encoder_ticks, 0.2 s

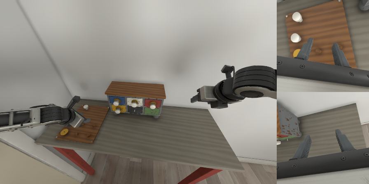R joints 121 56 -123 125 66 -62 -107, 472 -216 236, 56 2 -83, 5 -100 0, 62. L joints 82 86 -115 123 34 -45 -140, 408 375 74, 57 6 -82, -32 -91 -28, 50. Torso joints 481. Base. Camera 125 14 526, 78 12 -62, 16 -99 0
3421,2690,654,3474,2800,1347,831,62,2983,3027,741,3445,2432,1541,456,50,481,0,0,2048

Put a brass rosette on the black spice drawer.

3421,2690,654,3474,2800,1347,831,62,3023,3028,780,3355,2729,1482,367,50,481,0,0,2048
